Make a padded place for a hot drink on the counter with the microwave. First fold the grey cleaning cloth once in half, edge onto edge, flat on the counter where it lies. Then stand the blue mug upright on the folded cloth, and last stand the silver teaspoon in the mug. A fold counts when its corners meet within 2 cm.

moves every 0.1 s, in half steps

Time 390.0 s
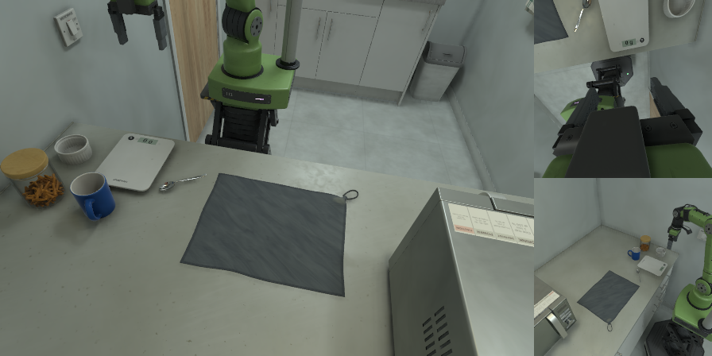C546 R429594450500600500402500518094e474523496

R500498503500500500495
R509508495500504500500
R523526484500512500486
R539546471500522500500
R553560460500528500491
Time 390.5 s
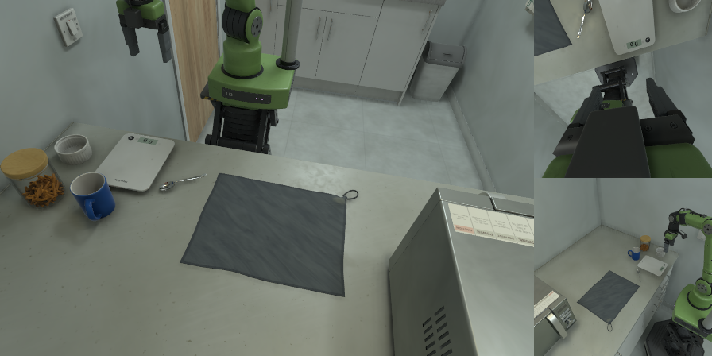C546 R435602446500600500404500530073e474523494

R562568455500532500500
R563570454499532501491
R562570455499534501500
R562570455499534499490
R562572452499534499500
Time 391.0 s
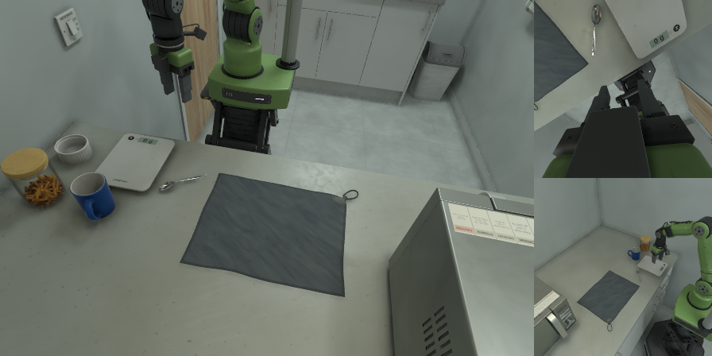C546 R453622432500600500418500558052e474527484

R562572452499534499486
R562572455500538500500
R561570456499546501500
R555568459499538501500
R549566462497522500500
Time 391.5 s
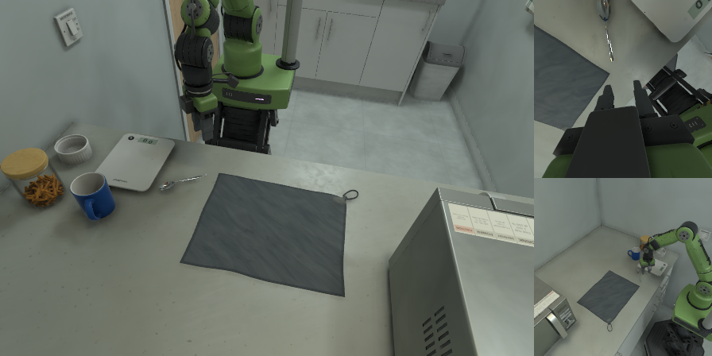C546 R469642420500600501443499582038e475536467

R545564466499510499500
R542564469
R536558474
R526544481
R513526490
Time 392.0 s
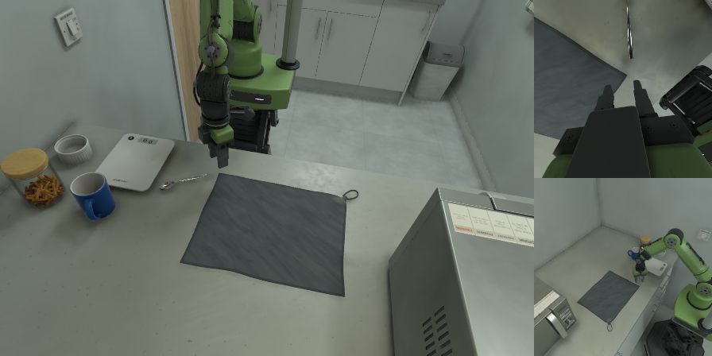C546 R479658412500600501445499583038e478548454

R504508499
hold
hold
hold
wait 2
R496496504
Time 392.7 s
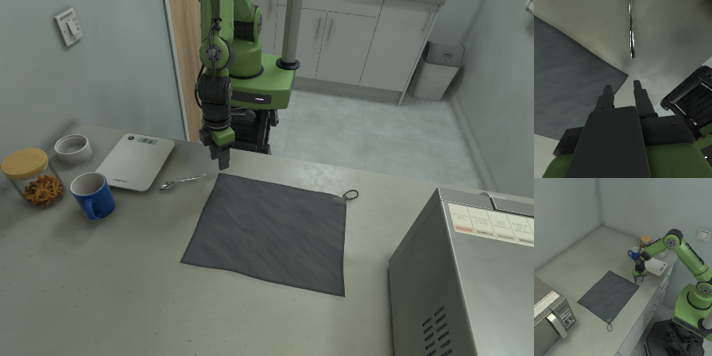C546 R479658412500600500445500583038e478549453

hold
R498496504
hold
hold
R498518504
R498538504499500501500
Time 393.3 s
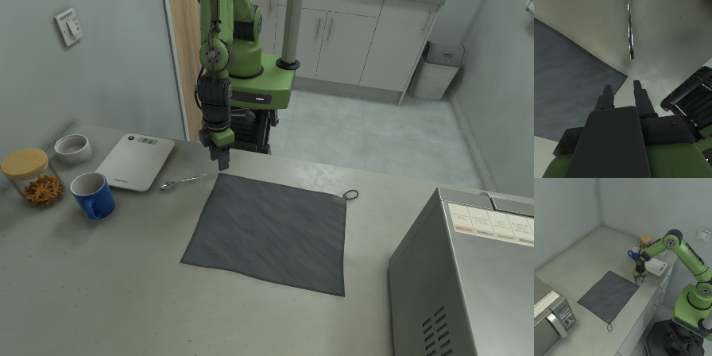C546 R478661412500600500445500583038e478550453

R498542504
R498536504
R497528506
R498522504
R498520504
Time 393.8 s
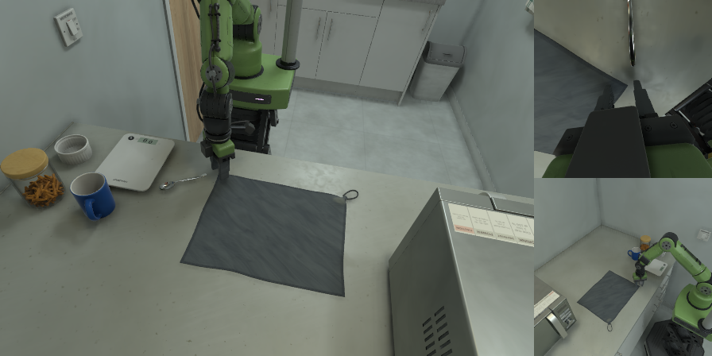C546 R478670413499600500445500583038e477556448

R499518501
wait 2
R500502503
hold
R500502503500500500491
R500502500
R500504500500500500482
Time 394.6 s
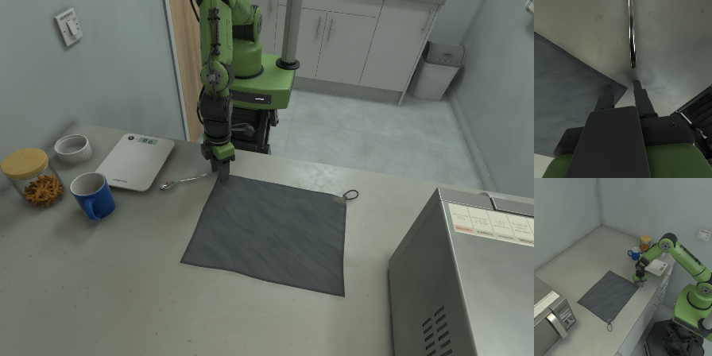C546 R478672413500600499445500583037e477557447

R501504499
R500504500503500500477
R500504503
R500504503501500501495
R500504503500500500495
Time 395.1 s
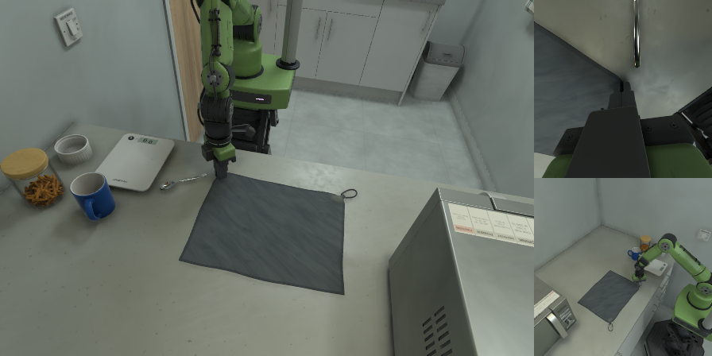C546 R479672412500600499445501583003e477558447

R501504501
hold
R501504499
R501502499
hold
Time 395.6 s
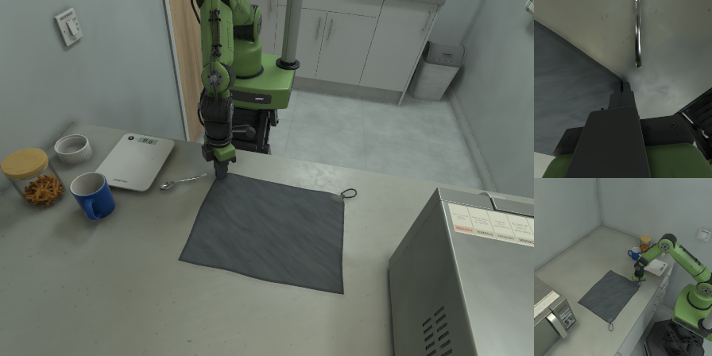C546 R479671411500600499445501583003e477558447

hold
R509486486500496500500
R518472469500492500500
R524462461499492501500
R525458457499490501500
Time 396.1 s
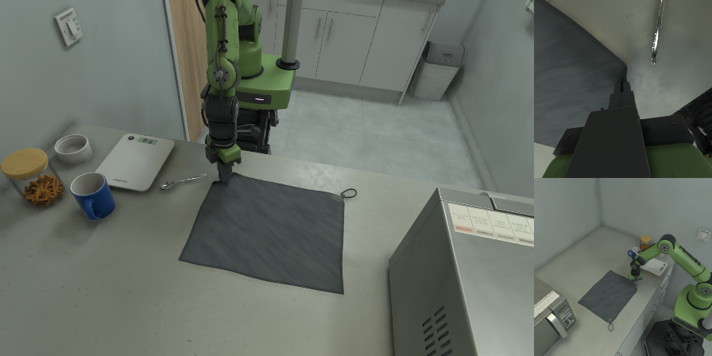C546 R483666404499600499440500580003e480557447

R531456451499484501500
R535458447499480501500
R547458439497474503500
R558458431497468503500
R567458431497464503500
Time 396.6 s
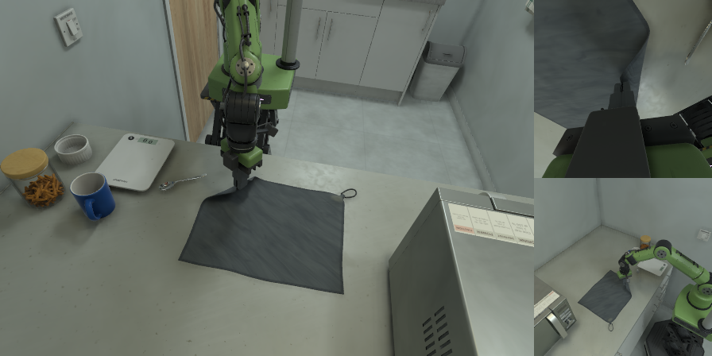C546 R496655387498600497423500564003e490560444

R571458438494464503500
R573460450491460503500
R576464458487458501500
R579468467487456501500
R581470472487456501500
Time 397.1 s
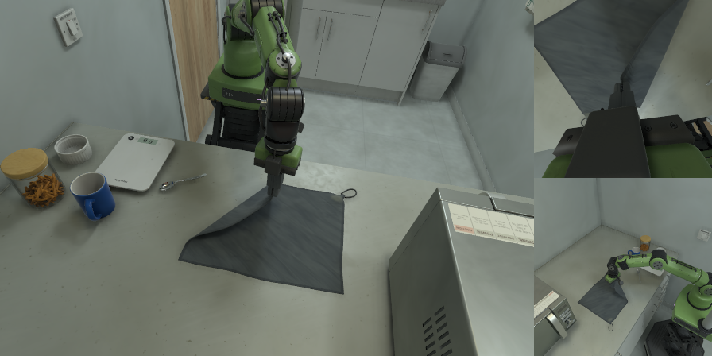C546 R518645375499599488404502529003e504567443

R585474480486456500500
R589476487486456500500
R596478497486456500500
R600482507487458501500
R593484514487460501500
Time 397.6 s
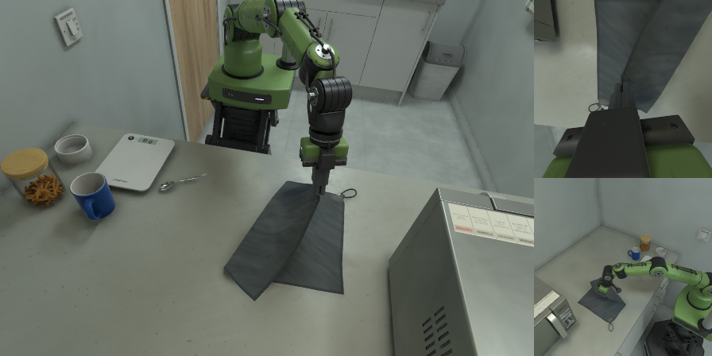C546 R544640373505597477401503488003e516569446

R582490519490462498500
R571494529497468500500
R566498534501476501500
R551500534503484503500
R536500529503488503500
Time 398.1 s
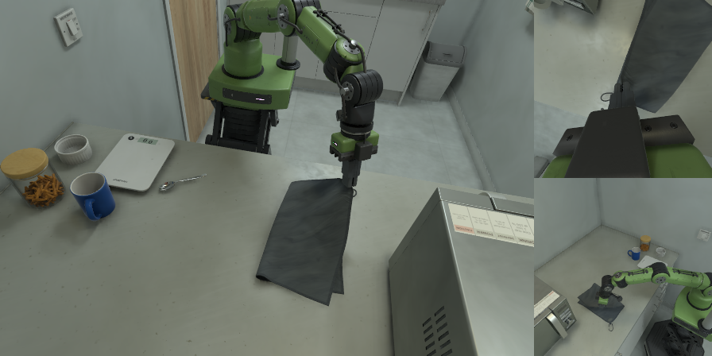C546 R562640380509597477406501465003e525569449

R517500517
R504498507501498499500
hold
hold
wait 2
R498498504
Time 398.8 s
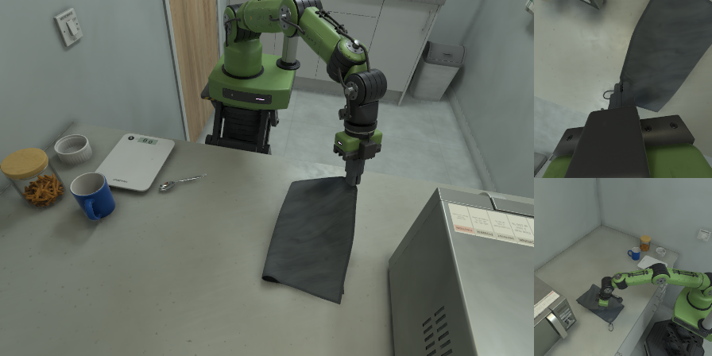C546 R563640381510597479407501463003e526570450

R497498506
hold
hold
hold
R476494498501500501500
R448492494503500503500
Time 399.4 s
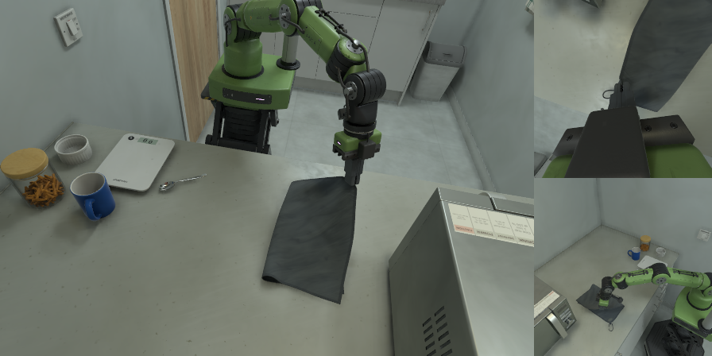C546 R562640381509597479407501464003e525569450

R420490491506500503500
R403490488506500503500
R404492489507498504500
R424496495507494504500
R493512513504490502500
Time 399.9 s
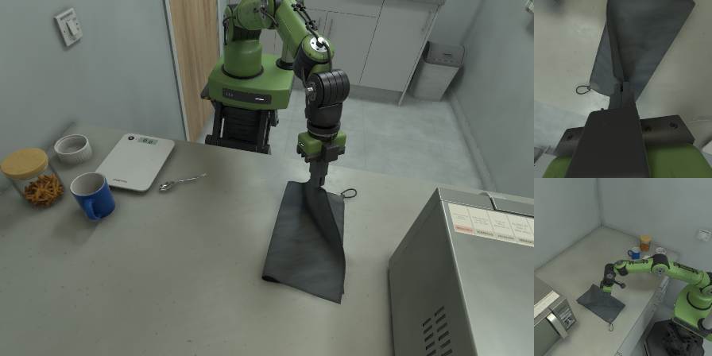C546 R539639378507599485408500462003e514565447

R559528530501488501500
R588540540500484500500
R580548540497484500500
R558552535497488500500
R543552531499490499500
